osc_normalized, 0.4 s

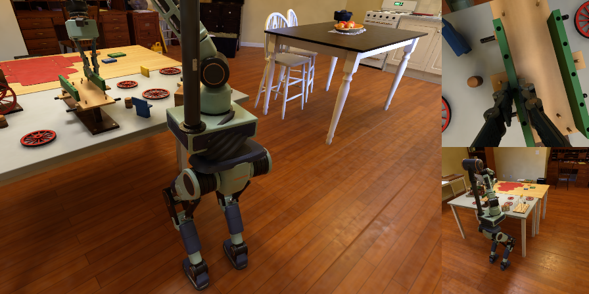R 359 365 991, -27 0 -96, -18 98 5, 11. Base. Camera -790 444 1320, 73 -43 -54, -49 -87 3

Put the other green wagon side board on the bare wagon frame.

[0.015, 0.003, -0.040, -0.036, -0.021, 0.014, 0.99, 0.000, 0.000, 0.000]
